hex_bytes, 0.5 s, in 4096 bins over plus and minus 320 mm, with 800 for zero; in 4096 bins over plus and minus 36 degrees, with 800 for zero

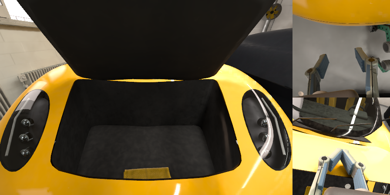R 126 -179 489, -3 45 89, 100 0 3, 0. L -514 375 173, 0 100 0, 100 0 3, 56. Base. Head 0 26. Camera 1049, 0 44 90, 100 0 0

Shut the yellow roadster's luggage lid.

572802784809721803FFF800800800800800800855800800800800800
